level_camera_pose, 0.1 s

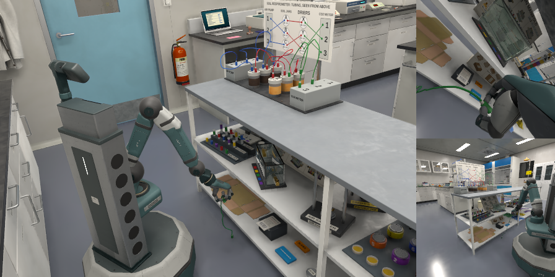R -4 1021 1347, 4 98 -18, 98 0 21, 2, tips 18 34 106, 19 58 108, 6 45 63. Base. Camera 1437, -4 44 90, 100 8 0
R499755587504598482598500521002t500500500i500500500m500500500 B500500500

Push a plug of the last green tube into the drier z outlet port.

R498745591504598482597500525000t501504498i501496498
